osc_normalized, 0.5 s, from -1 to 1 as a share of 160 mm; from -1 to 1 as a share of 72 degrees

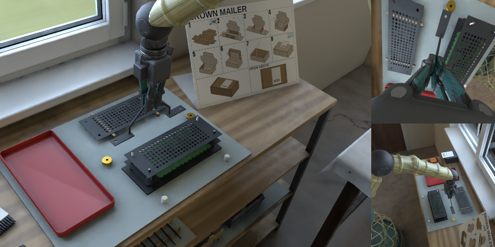R 773 -250 143, -1 1 -100, -98 22 1, 4. Base. Camera 283 406 798, 37 -65 -66, -82 -57 9

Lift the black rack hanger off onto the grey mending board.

[0.056, -0.005, -0.277, 0.000, 0.000, 0.000, 0.99, 0.000, 0.000, 0.000]
